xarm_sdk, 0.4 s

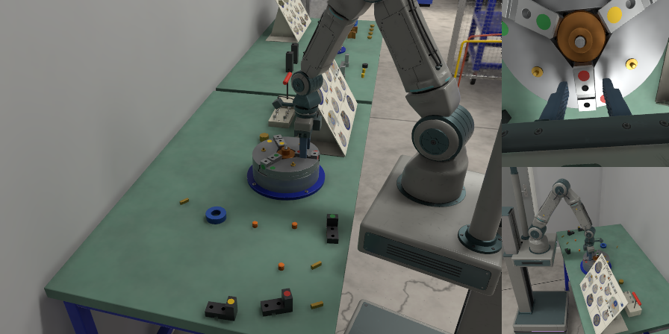R 442 -72 951, 0 0 -100, 25 -97 0, 45. Base. Camera -47 1029 1679, 44 -71 -55, -86 -51 -4
arm.set_servo_cartesian([441.7, -71.8, 951.4, -179.9, 0.2, 14.3])
arm.set_gripper_position(347)
base.move(0.0, 0.0, 0.0)

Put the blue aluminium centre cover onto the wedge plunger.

arm.set_servo_cartesian([466.4, -21.3, 986.6, -179.9, 0.1, 12.9])
arm.set_gripper_position(618)
